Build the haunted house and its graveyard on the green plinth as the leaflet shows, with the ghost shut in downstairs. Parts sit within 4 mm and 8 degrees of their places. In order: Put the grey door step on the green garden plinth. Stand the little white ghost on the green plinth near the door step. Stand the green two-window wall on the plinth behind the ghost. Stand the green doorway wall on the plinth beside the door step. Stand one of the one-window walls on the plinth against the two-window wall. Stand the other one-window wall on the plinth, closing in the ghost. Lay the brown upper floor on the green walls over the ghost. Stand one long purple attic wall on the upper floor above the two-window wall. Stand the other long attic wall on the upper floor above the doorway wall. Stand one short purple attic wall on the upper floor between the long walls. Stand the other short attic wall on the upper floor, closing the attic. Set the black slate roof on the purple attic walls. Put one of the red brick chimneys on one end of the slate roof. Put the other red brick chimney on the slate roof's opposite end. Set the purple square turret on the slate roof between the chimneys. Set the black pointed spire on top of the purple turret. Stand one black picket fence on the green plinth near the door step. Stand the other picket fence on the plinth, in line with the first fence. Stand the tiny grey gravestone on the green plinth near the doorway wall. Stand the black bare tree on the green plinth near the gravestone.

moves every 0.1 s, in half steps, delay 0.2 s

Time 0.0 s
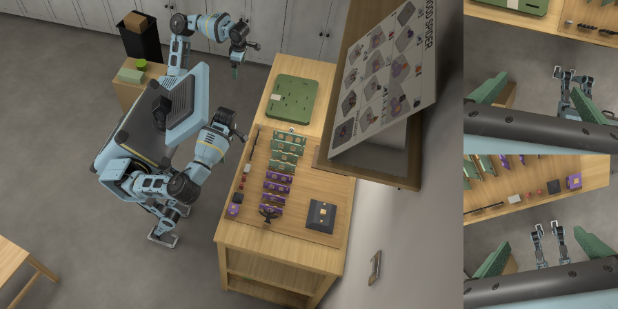C556 R492842489501600500467500405110e452811427 L506831600500600500468500405110e441795637

hold
R500496500 L500496500
R500486500e512506501 L500486500e507500510
R498472499e516504502 L497472500e512492517
R500460500e514492505 L499462502e511480516
R499450502498500499500e508480509 L500452500e508470509
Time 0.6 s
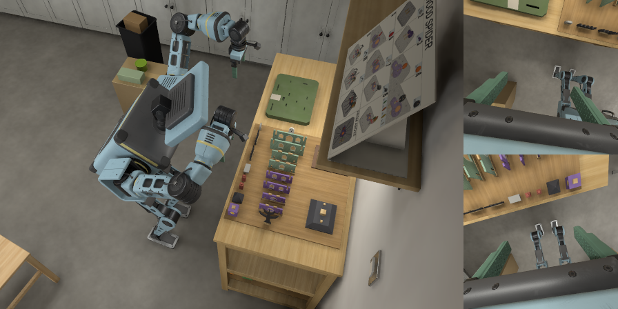C556 R492840489501600500467500405110e453812427 L505829600500600499468500405110e441795637

R499446502e506474512 L498446499498500499500e506466505
R500452500e502472507 L500450500e505466504
R500458500e499470504 L500458500e503464502
R500460500e499470504 L500460500e503464502
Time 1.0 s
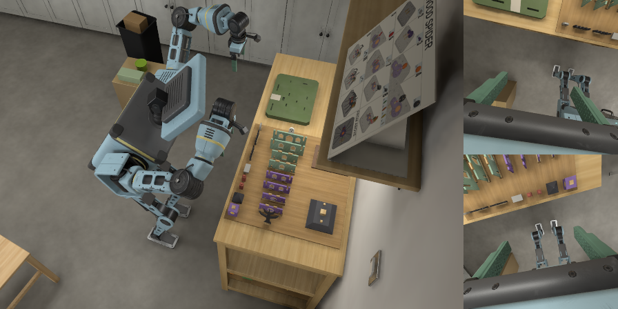C556 R492829489502600499467500405110e455808429 L505818600501600499468499405110e443789640

R500458500e499468504 L500458500501500498500e503464502
R500458500501500498500e499468504 L500458500e502462501
R500458500e496466505 L500460500e502462501
R500462500e495462504 L500462500e500462503
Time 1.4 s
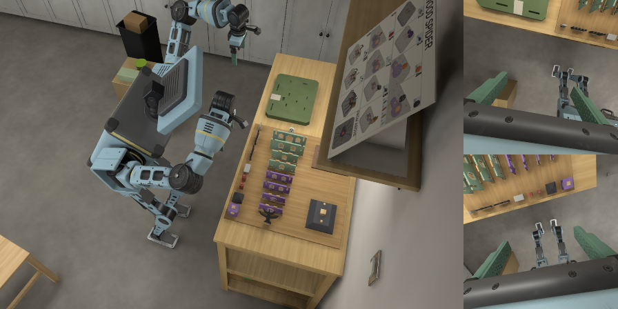C556 R492820489502600499467500405110e455801431 L505808600502600499468500405110e444781640

R500460500e494458505 L500460500e500460503
R500460500e494458505 L500460500e500458503
R500460500e492458507 L500460500e502458501
R500466500e494464505 L500464500e503460502
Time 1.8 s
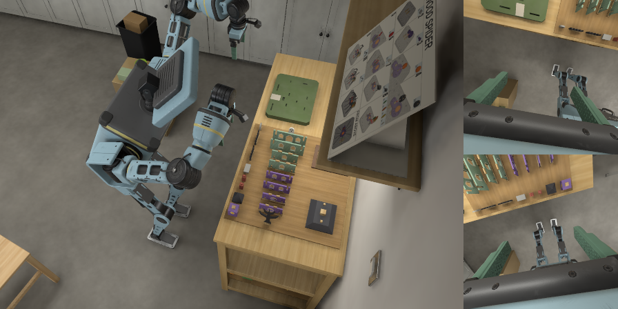C556 R492811489502600500467500405110e454793431 L505800600502600499468500405110e444773640

R503478500500500503500e494470501 L503478500500500503500e504462505
R504494498 L504492498e506480505
R504504498 L504502498
hold
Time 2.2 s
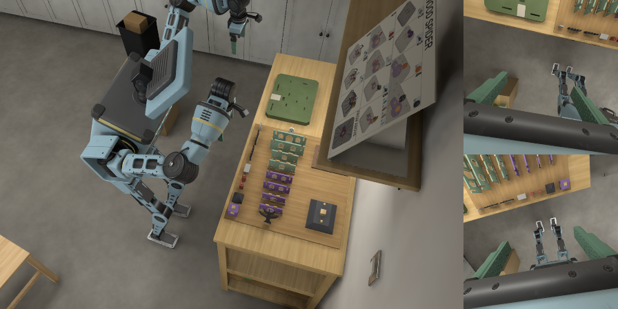C556 R492804489501600500467500405110e453785432 L505793600501600500468500405110e445764641

hold
hold
hold
B501502496
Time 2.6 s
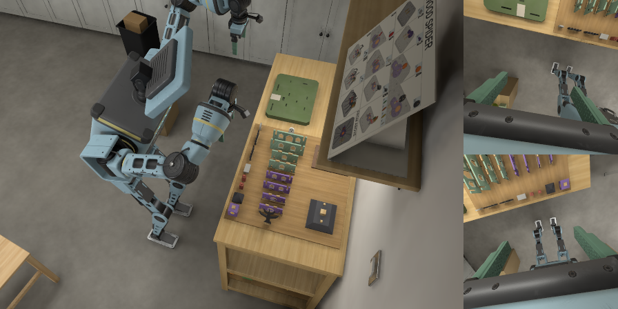C556 R492805489501600500467500405110e453785432 L506794600500600499468500405110e445763641

B505507487
B510514475
B515520463
B518525453
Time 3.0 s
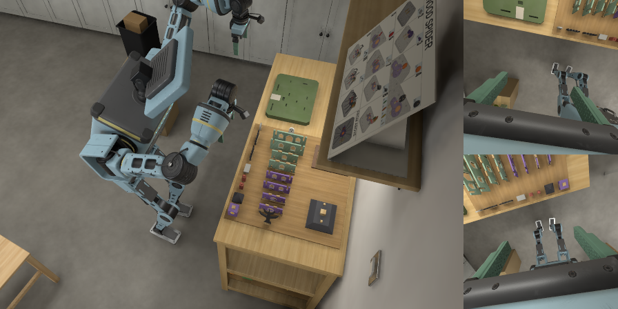C556 R492805487501600500465500406110e452785432 L509793598501600500466500406110e448763641

B521528446
B524531441
B525533438
B525533437
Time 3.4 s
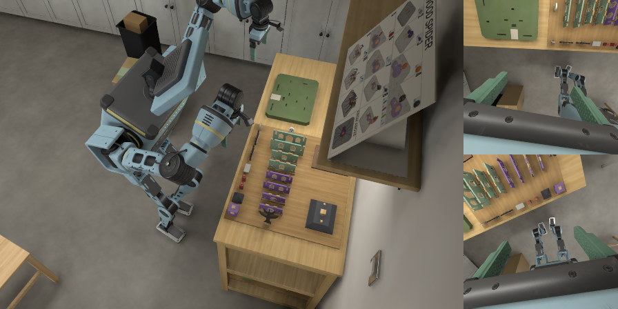C556 R498805481501600500452500412110e450785431 L530794588500600499452500412110e474763639

B524531439
B523529443
B520526450
B516521459
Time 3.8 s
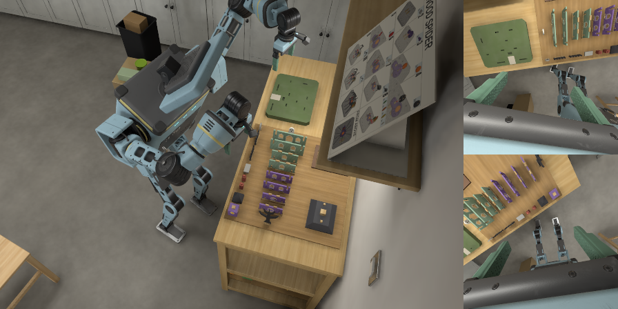C556 R503805470501600499436500423110e446785431 L555794570500600499437499423110e509763631

B511516470
B507510482
hold
hold
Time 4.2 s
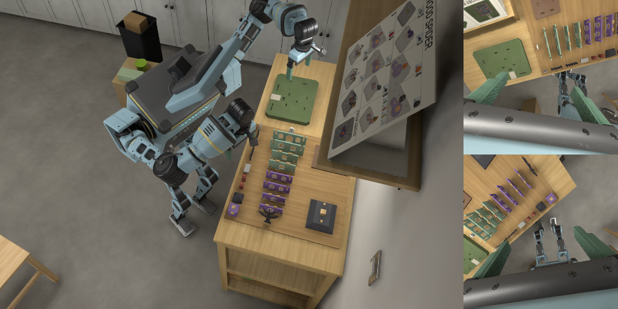C556 R505805463501600499428500431110e444785431 L568794556500600500428500430110e531763621

R494500498 L496498499500500500460 B500500500
R484502491e481494488 L500500500500500500460
R470504480e459484477 L504502501500500500460
R441508462e423472463 L500500500500500500462
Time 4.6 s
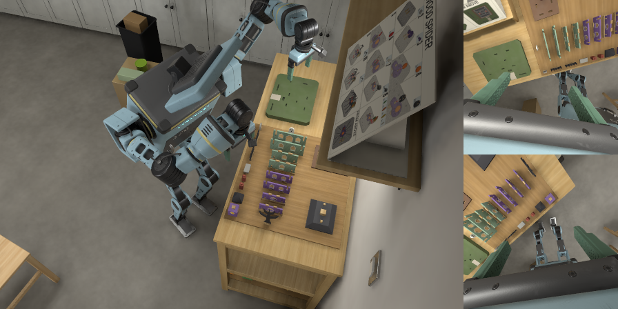C556 R504805463501600499427500431110e443785431 L568793555500600499428500431095e534763620

R412510444e390468453 L496498499
R386514428e356462456
R372516417e341484456
R359518408e341522456
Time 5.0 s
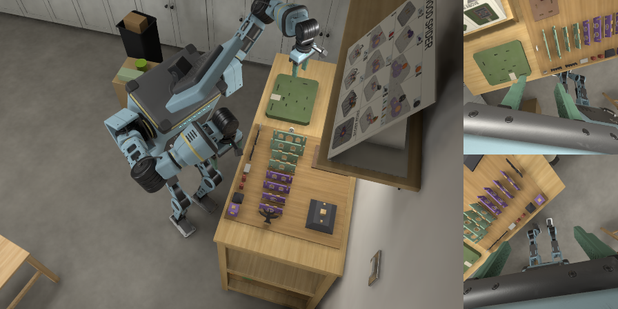C556 R489807453501600499428500431110e427780423 L568794555500600499428500431050e534763620

R353520403e342548465
R348522400e343560480
R348520400e350564498
R355518407499500502500e363562513
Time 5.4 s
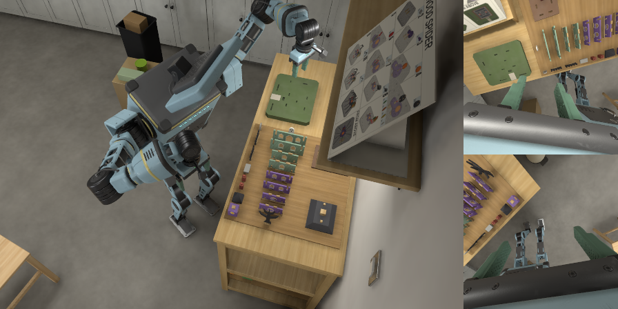C556 R458812433502600500428501431110e392782414 L568794555500600499428499431050e534763620

R366518413e379556525
R384514424e399534535
R405512437e419514539
R430508453e445506531
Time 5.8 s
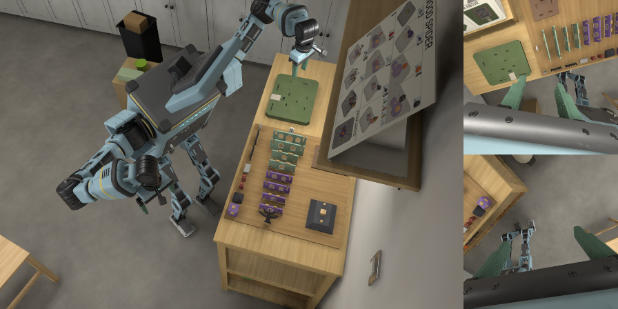C556 R428816413502600500428501431110e362796416 L568794555500600499428499431050e534763620

R454504468e467502521
R479502482
R493500492
hold
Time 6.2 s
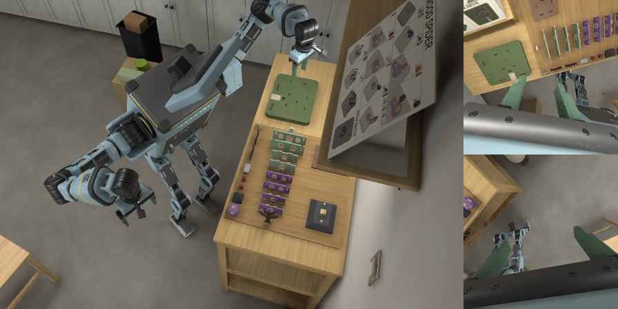C556 R414818405501600500428501431110e348799423 L568794555500600499428500431050e534763620

R500498500
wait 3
L502502501
L502506504499498502500
L502510507496496502500
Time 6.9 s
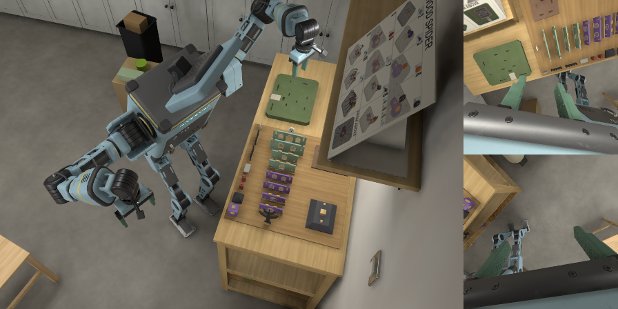C556 R414818404501600499428500431110e348799423 L568794555500600499428500431050e534763620

L501514508495494504500
L502518511494494505500e498516519
L502524511494494505500e499520522
L502530511491492506500e501526526
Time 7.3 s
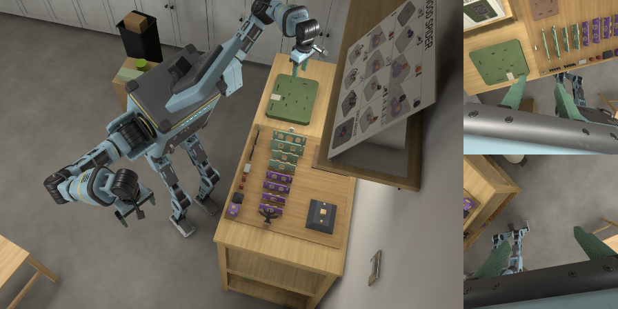C556 R414818404501600499428500431110e348799423 L569796557498600496430496428050e534766622

L500536510490490507500e503532530
L498540509488490509500e506538529
L495544506487492510500e506542529
L493548502486492512500e507548528
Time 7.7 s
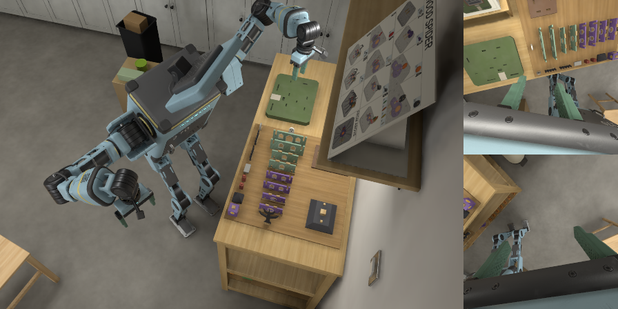C556 R414818404501600499428500431110e348799423 L569803559493599489435487425050e535771627

L491552496485492514500e511552526
L488556489485494516500
L487558480484496515500
L489564472485498514500
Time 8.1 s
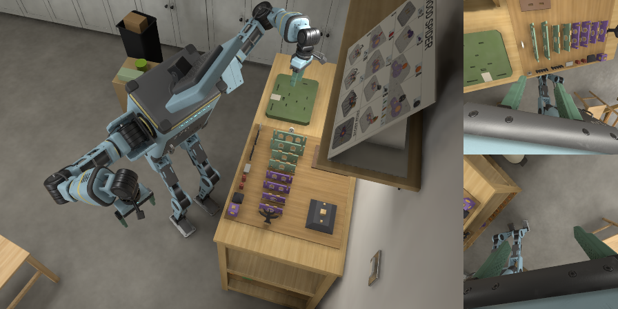C556 R414818404501600499428500431110e348799423 L567814559485596478442473423050e536782633

L491566466485500514500e524566505
L493568460484502511500e528572499
L491570451484504508500e530574493
L487570443487506508500e532566484
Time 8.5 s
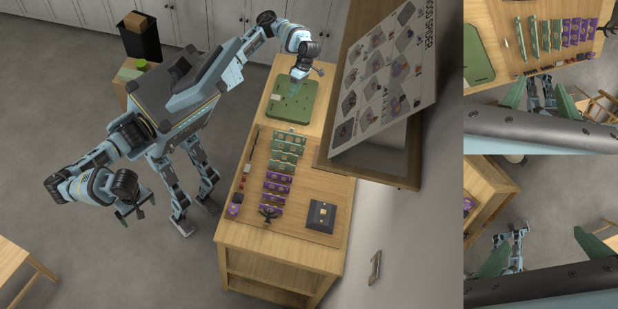C556 R414818404501600499428500431110e348799423 L565829552475591467446458427050e541795636

L482568437487508508500e535562473
L473564433488512506500
L465558429489514504500
L458558429491516506500e535550456
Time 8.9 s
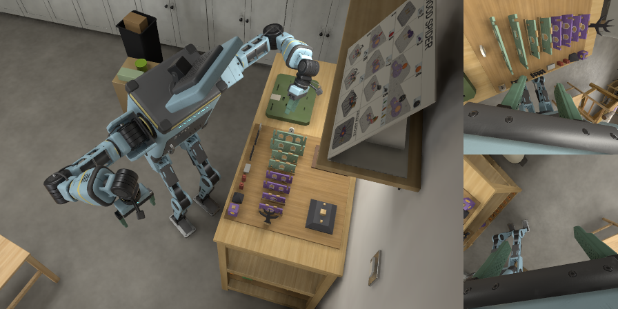C556 R414818404501600499428500431110e348799423 L562844539468585459445448435050e548810632

L450552426492518504500e535540446
L441548422493522500500e536534437
L433546426496524499500e536528432
L431540432495524496500e531520431
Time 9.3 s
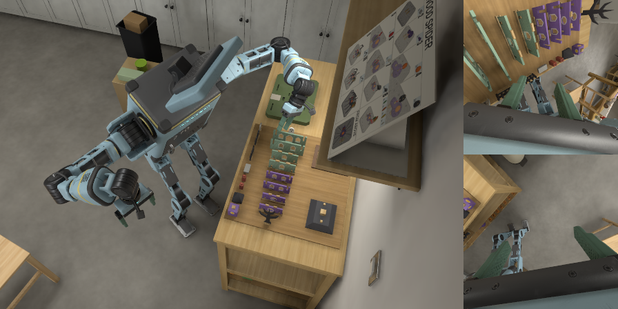C556 R414818404500600499428500431110e348798423 L552856523460582459438443446050e556821622

L428536436496526495500e530514425
L426534442496528492500e527506423
L427532448497528490500e524498423
L426530455498528489500e522488424
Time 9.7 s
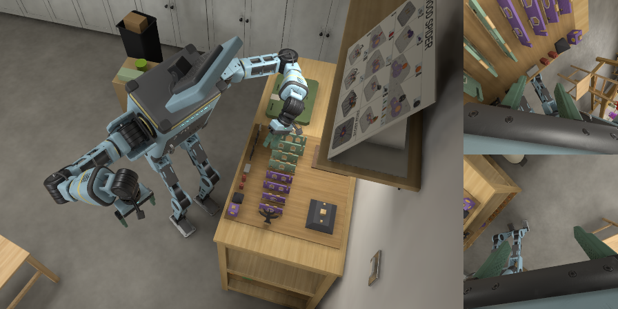C556 R414818404500600499428500431110e348798423 L537864508455582465427444460050e563826607

L429532465500528487500e517482423
L435532474500528487500e512476427
L440532483501526486500e508468429
L448532489500526483500e506464432
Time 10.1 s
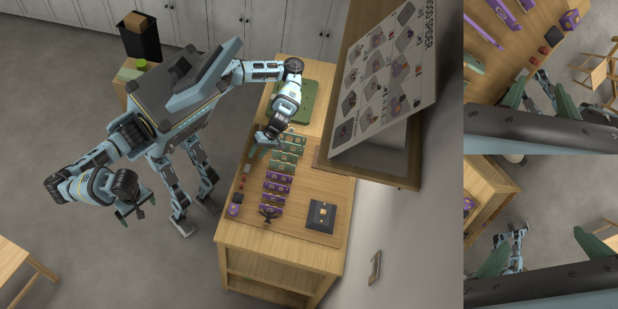C556 R414818404500600499428500431110e348798423 L521872499456586474416451478050e568825589

L458532496502526481500e502460434
L465532504503524480500e498458439
L474530508504522481500e492454440
L482530511503522482500e489454444
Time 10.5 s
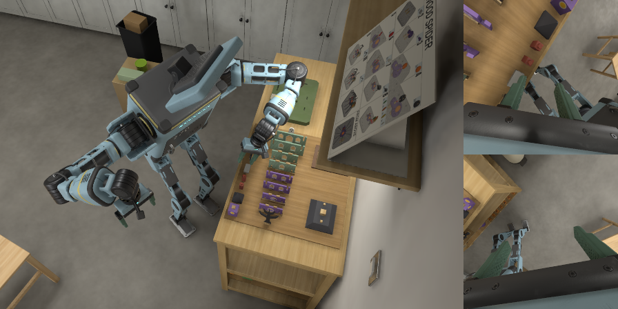C556 R414818404500600499428500431110e348799423 L511879497464592483407463495050e569817574

L492530514503520482500e489454454
L498526516504518481500e485456454
L504524518504518481500e484456458
L508522519505516484500e483458465
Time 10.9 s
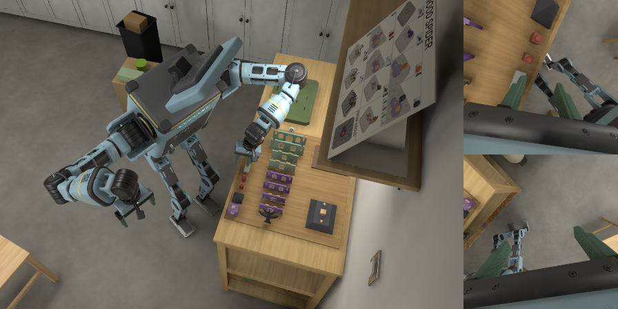C556 R414818404500600499428500431110e348799423 L508886499476597490403476509050e567807562

L511518518505514484500e482462467
L515514516504512485500e480460470
L517516518505510486500e483468475
L518508513502508487500e484472481
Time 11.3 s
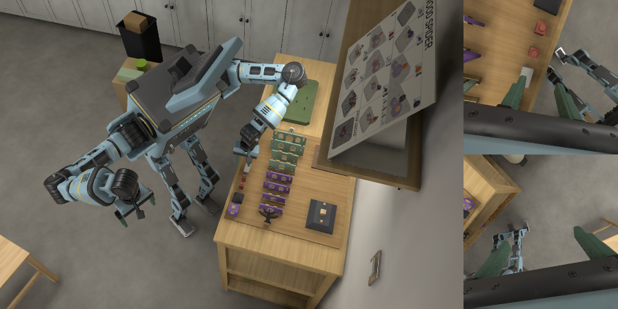C556 R414818404500600499428500431110e348798423 L510890503488599496403489520050e564798554

L514510515503506490500e486480482
L514506511502506491500e488478489
L513504510503504492500e490482490
L510504507504504495500e495490494
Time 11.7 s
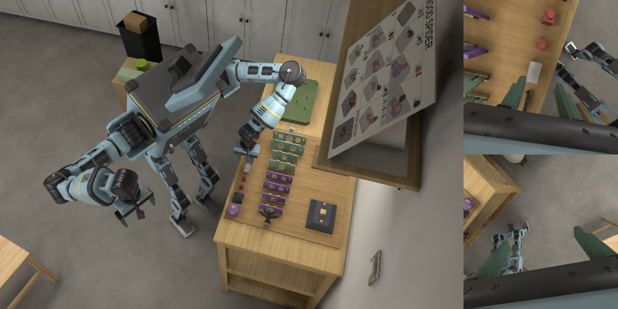C556 R414818404501600499428500431110e348798424 L513892506496600498403497525050e561792550

L506498502501502496500e493490492
hold
hold
hold
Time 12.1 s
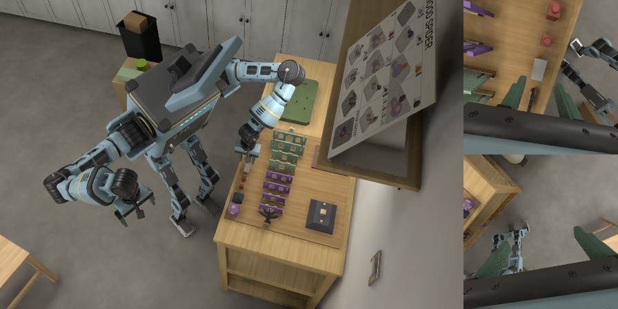C556 R414817404501600499428500431110e348798424 L515892507500600500404500527050e559789548

hold
hold
L501502498
L504508495
L504516491e508526499
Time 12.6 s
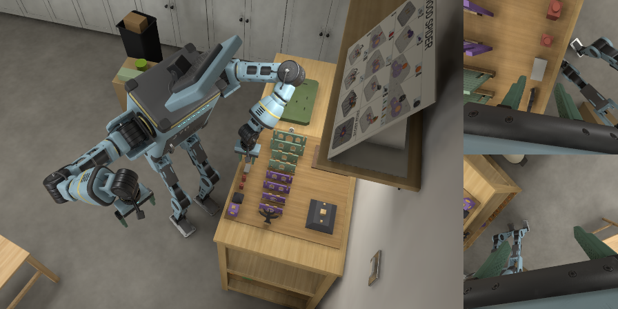C556 R414818404501600499428500431110e348798424 L515893507500600500404500527050e559789548

L503526490500502500500e514542501
L503534490e516556499
L504536491e516558505
L501540498e515560506
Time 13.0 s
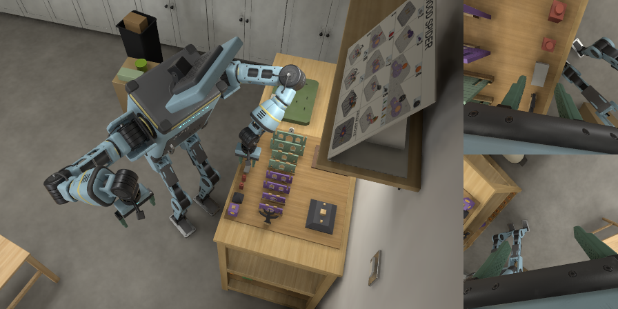C556 R414818404501600499428500431110e348799423 L516897505500600500404500528050e560794547

L500534500e509546502
L500524500e506532502
L500510500e505518506
L500502500e502508504
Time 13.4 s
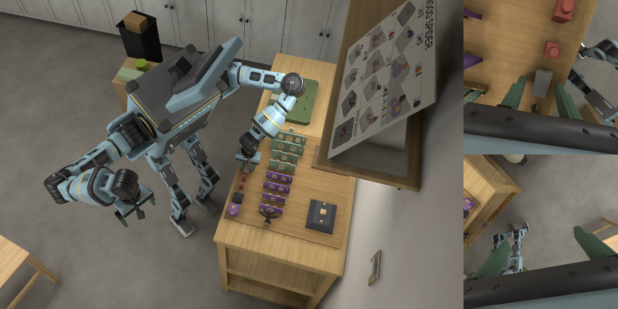C556 R414818404500600499428500431110e348798423 L516905505500600500404500528050e563806548

hold
L500502500500500500460
L500500500500502500460
L500500500500500500460
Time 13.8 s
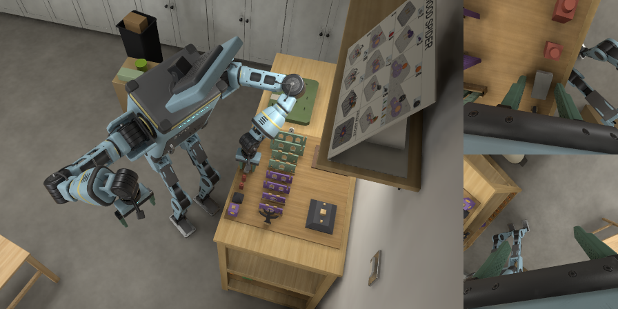C556 R414818404501600499428500431110e348798423 L516906505500600500404500528050e564809548

L500500500500500500465
hold
L500500500
hold
hold
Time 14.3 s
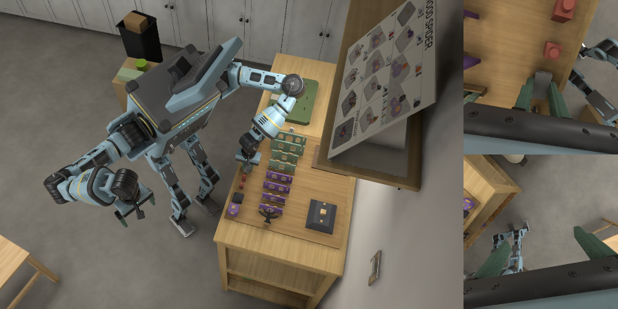C556 R414818404501600499428500431110e348798423 L516906505500600500404500529025e564809548

L500488500e504502511
L500472500e507502520
L503454500e508488526
L504440501e505470526
L511424508e506450539
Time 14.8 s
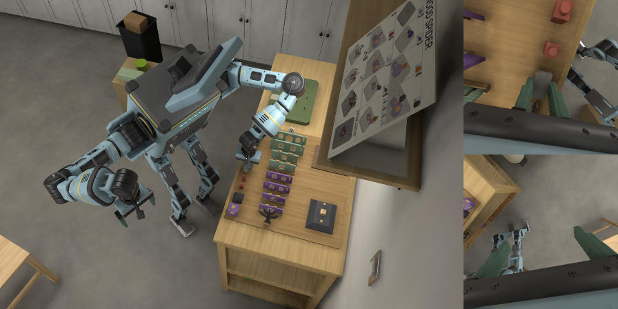C556 R414818404501600499428500431110e348798423 L516902505500600500404500528025e564809550

L521414518e505442556
L533418529
L547432537
L562454551
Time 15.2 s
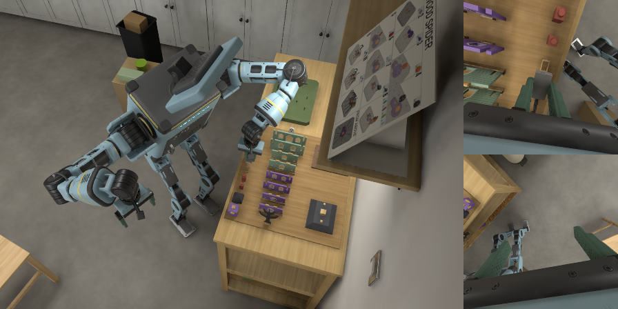C556 R414818404501600499428500431110e348799423 L520884508500600500404500528025e566800559

L573470559500500500500
L578488566
L579500568
L580506570
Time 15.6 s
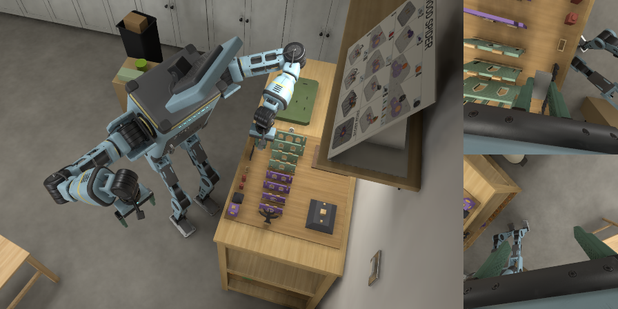C556 R414818404501600499428500431110e348798423 L533875519499600500404500528025e567797583

L580510570
L574512575
L569512581500500497500
L561510585
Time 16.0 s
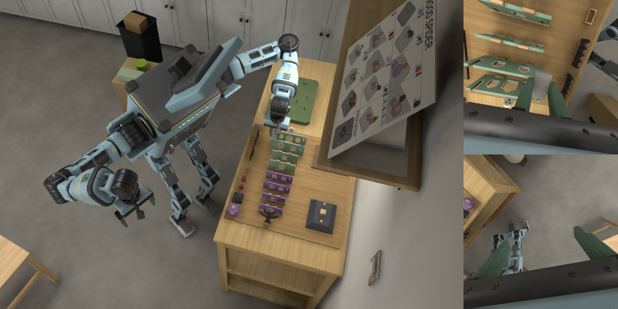C556 R414818404501600499428500431110e348798423 L551876535499600500404499528025e563806608

L555510591
L546512596
L536512599
L527510602
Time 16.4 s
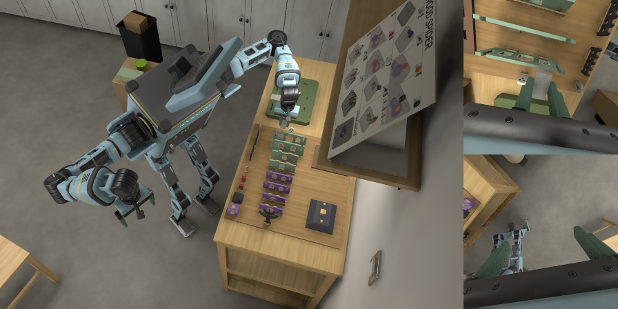C556 R414818404501600499428500431110e348798423 L563879555499600499404499529025e551817629

L517508605501500498500
L511510606
L507510605
L506512606e412528542
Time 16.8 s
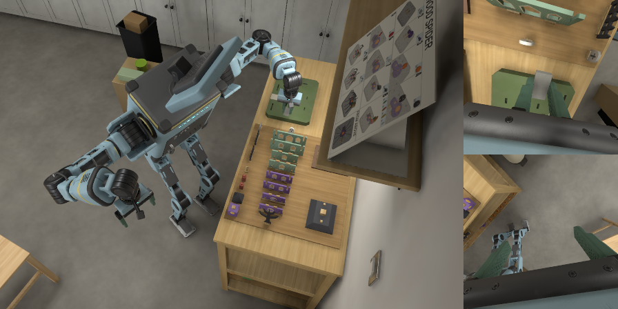C556 R414818404501600499428500431110e348798423 L568881578499600499404499529025e534828645

L504516605501500498500e417526531
L504526602e426520522
L502534594e434512518
L502544574e450504513
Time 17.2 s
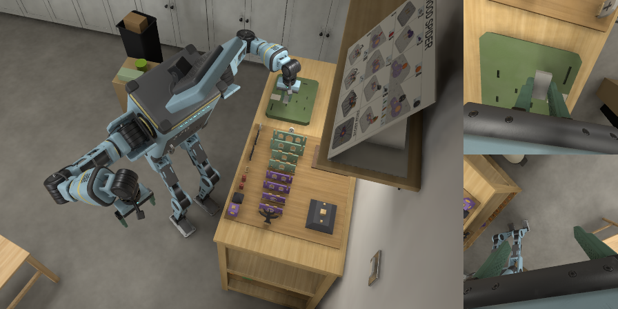C556 R414818404501600499428500431110e348799423 L568884601499600499404500529025e515834654

L502550554e468506506
L503546530e484510501
L502536511501500498500
L500518503
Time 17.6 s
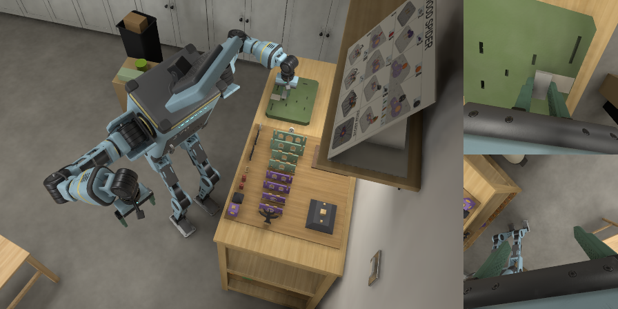C556 R414818404501600499428500431110e348798423 L568894616499600500404499529025e503836656

hold
hold
hold
L499506504
L498512509
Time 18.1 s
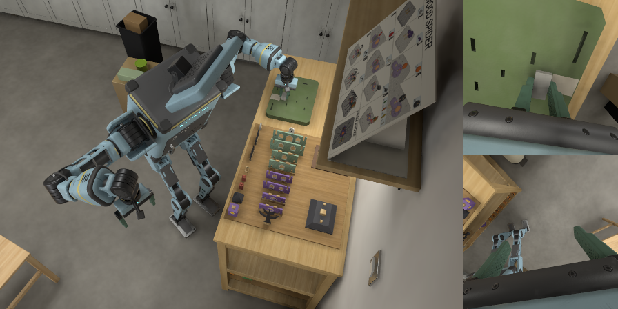C556 R414818404501600499428500431110e348798423 L568898616500600500404500529025e502837656

L498514509
L499514504
L500514500
L500512497
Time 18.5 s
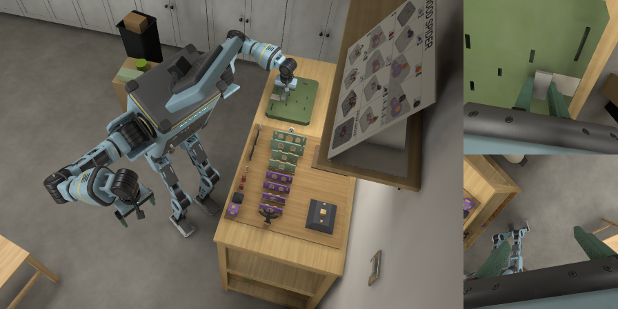C556 R414818404501600499428500431110e348798423 L568900618500600500404500529025e502837656

L500512500
L500510500
L500506500
hold
